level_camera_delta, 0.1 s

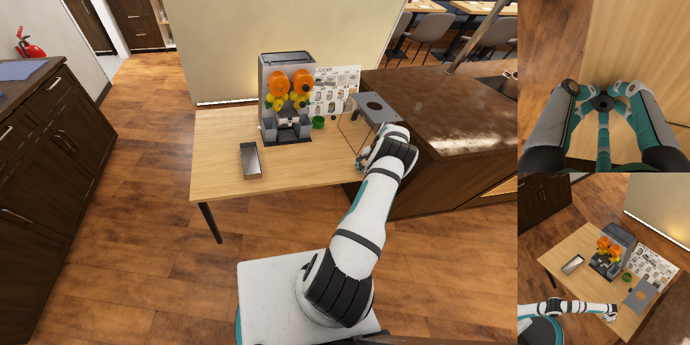R 563 805 666, 0 100 0, 46 0 89, 30, tips 0 -23 146, 22 -7 146, 13 19 146, -14 19 146, -22 -7 146. Base. Head -9 52. Camera 823, 0 78 62, 100 0 0

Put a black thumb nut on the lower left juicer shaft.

R500500500500500500486t500505498i493502497m497495498r505494497l507502497 B500500500
